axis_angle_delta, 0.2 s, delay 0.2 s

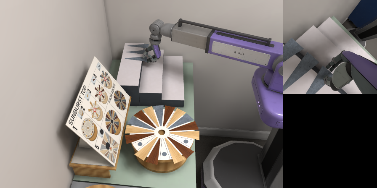R 710 -269 165, 70 4 -71, -71 -8 -70, 20, tips 15 30 122, 23 66 123, 7 66 123, -9 31 78, -18 32 70. Base. Camera 544 1002 1109, 12 -71 -69, -99 -12 -4

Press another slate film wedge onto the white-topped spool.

position: 0.7 0.0 0.8; rotation: -0.08 -0.93 -0.37 0.1; gripper: 1.4; thumb: 0.0 0.3 0.0; index: 0.0 -0.3 0.0; middle: 0.0 -0.4 0.0; ring: 0.0 0.0 -0.1; little: 0.0 0.0 0.0
base: 0.0 0.0 0.0
